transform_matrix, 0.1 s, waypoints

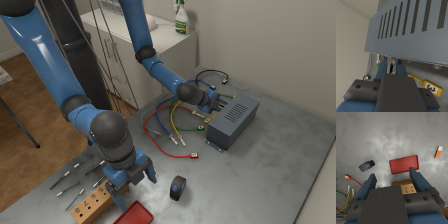R 618 -316 988, 22 -4 -98, -7 -100 2, 94. L 588 237 851, 48 65 -59, -3 -66 -75, 26. Base. Camera 868 -449 1553, -47 52 -71, 77 63 -5
right matrix: 0.974 -0.074 0.216 0.618 -0.067 -0.997 -0.039 -0.316 0.218 0.024 -0.976 0.988; gripper: 0.094
left matrix: 0.876 -0.032 0.482 0.588 -0.382 -0.656 0.651 0.237 0.295 -0.754 -0.586 0.851; gripper: 0.026
base: 0.000 0.000 0.000

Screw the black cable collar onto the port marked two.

right matrix: 0.973 -0.074 0.219 0.618 -0.067 -0.997 -0.040 -0.316 0.221 0.024 -0.975 0.988
left matrix: 0.885 -0.040 0.463 0.589 -0.154 -0.965 0.211 0.235 0.439 -0.258 -0.861 0.851
base: 0.001 -0.001 0.000
